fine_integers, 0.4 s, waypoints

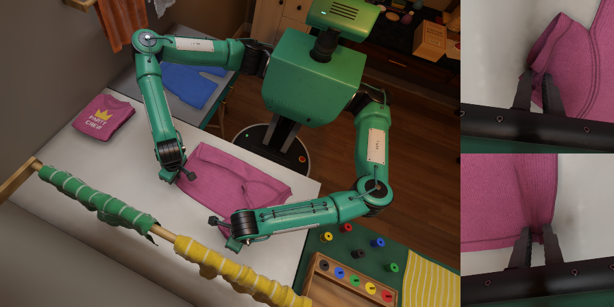R 592 -313 795, 0 0 -100, 100 -3 0, 16. L 697 -7 794, 0 0 -100, -100 5 0, 14. Base. Camera 871 -35 1664, -48 -14 -87, -42 90 9
59216,-31290,79456,22573,21802,56,1569,69650,-683,79447,-21648,22731,53,1375,0,0,0

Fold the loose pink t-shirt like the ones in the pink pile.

58815,-31324,79121,22549,21836,3,1418,69329,-627,79137,-21719,22710,31,1348,44,-1,-1
